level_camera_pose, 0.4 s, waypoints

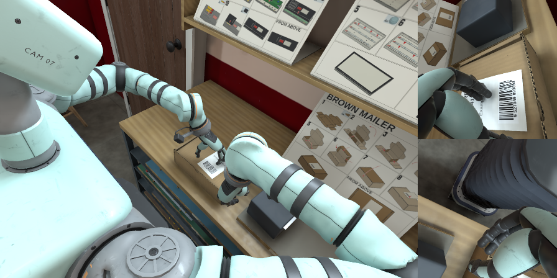R 119 531 305, 51 79 34, -76 60 -25, 18, tips 13 24 104, 17 55 105, 3 55 105. L 41 592 476, -14 99 4, -97 -14 22, 61, tips 13 -5 105, 17 -74 106, 2 -83 105. Base. Camera 1536, 5 72 69, 100 -7 0
R530633326551579534424560475018t500500500i500500500m500500500 L510648369486599504403486522061t500500500i500500500m500500500 B500500500

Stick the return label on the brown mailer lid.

R530633326551579534424560475019t500501500 L504649363485599504404484523056t500499500i500500499m503511500 B500499500
